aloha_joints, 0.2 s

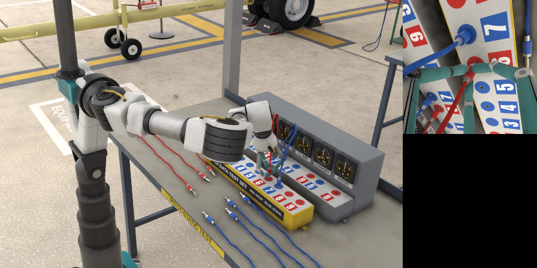R joints 109 73 -124 124 71 -57 -78, 556 -341 104, 33 8 -94, -67 72 -17, 11, tips 0 -10 198, 9 5 198, -13 6 199. Torso joints 380. Base. Camera -408 -1311 1020, 49 72 -49, 83 -56 1
[1.902, 1.268, -2.169, 2.157, 1.233, -1.001, -1.368, 0.06, 0.000, -0.010, 0.198, 0.009, 0.005, 0.198, -0.013, 0.006, 0.199, 0.380, 0.000, 0.000, 0.000]

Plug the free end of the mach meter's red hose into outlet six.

[1.952, 1.172, -2.134, 2.072, 1.441, -1.136, -1.439, 0.13, 0.000, -0.019, 0.200, 0.016, 0.009, 0.199, -0.016, 0.010, 0.200, 0.380, 0.000, 0.000, 0.000]
